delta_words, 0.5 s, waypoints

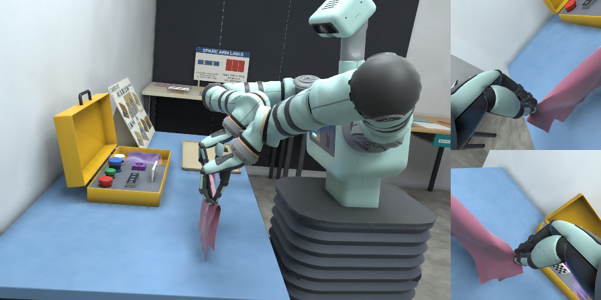R -8 331 953, -1 100 0, -100 -1 -9, 0, tips 14 33 105, 20 41 105, 3 38 105. L 8 333 763, -1 100 0, 100 1 9, 0, tips 13 -34 105, 19 -43 106, 3 -40 105. Base. Camera 488, 3 28 96, 99 -11 0

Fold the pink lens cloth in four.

R left 4 down 7 near 6 tipright 1t500518493i497490496m501495497 L left 3 down 16 near 6 tipaway 0t501486495i498510496m501503498 B500500500
